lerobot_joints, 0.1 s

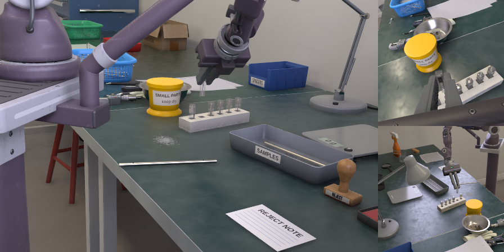R joints 62 74 44 100 -139 -13 -125, 632 -113 127, 59 49 -64, 62 -79 -4, 13. Camera -510 -431 373, 91 28 -30, 31 -95 4
{"j1.pos": 62.4, "j2.pos": 73.6, "j3.pos": 44.2, "j4.pos": 100.4, "j5.pos": -139.1, "j6.pos": -12.6, "j7.pos": -124.9, "grip.pos": 12}

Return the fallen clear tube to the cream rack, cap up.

{"j1.pos": 59.7, "j2.pos": 74.1, "j3.pos": 37.1, "j4.pos": 92.8, "j5.pos": -136.5, "j6.pos": -28.5, "j7.pos": -133.2, "grip.pos": 8}
